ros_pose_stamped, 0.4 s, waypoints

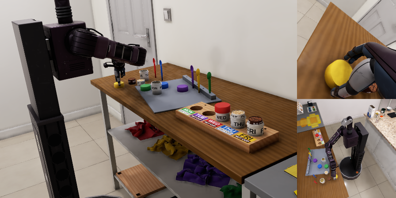R 369 307 29, 0 0 -100, 31 95 0, 64, tips 12 1 105, 20 78 105, 5 78 105, -8 33 55, -18 33 50. Base. Camera -275 -1372 549, 42 84 -34, 88 -47 -9
pose: {position: {x: 0.3685, y: 0.3067, z: 0.0289}, orientation: {x: -0.155, y: -0.988, z: 0.001, w: 0.001}}
gripper: {position: 0.0636}
thumb: {thumb_x: 0.0125, thumb_y: 0.0014, thumb_z: 0.1046}
index: {index_x: 0.0199, index_y: 0.0775, index_z: 0.1055}
middle: {middle_x: 0.0049, middle_y: 0.0778, middle_z: 0.1054}
ring: {ring_x: -0.0083, ring_y: 0.0334, ring_z: 0.0555}
little: {little_x: -0.0179, little_y: 0.0326, little_z: 0.0500}
base: {forward: 0.0000, left: 0.0000, turn_left: 0.000}

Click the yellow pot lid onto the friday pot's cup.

pose: {position: {x: 0.3685, y: 0.3069, z: 0.0193}, orientation: {x: -0.155, y: -0.988, z: 0.001, w: 0.000}}
gripper: {position: 0.0502}
thumb: {thumb_x: 0.0125, thumb_y: 0.0081, thumb_z: 0.1046}
index: {index_x: 0.0199, index_y: 0.0707, index_z: 0.1054}
middle: {middle_x: 0.0049, middle_y: 0.0693, middle_z: 0.1054}
ring: {ring_x: -0.0084, ring_y: 0.0335, ring_z: 0.0556}
little: {little_x: -0.0173, little_y: 0.0325, little_z: 0.0494}
base: {forward: 0.0001, left: -0.0001, turn_left: 0.000}
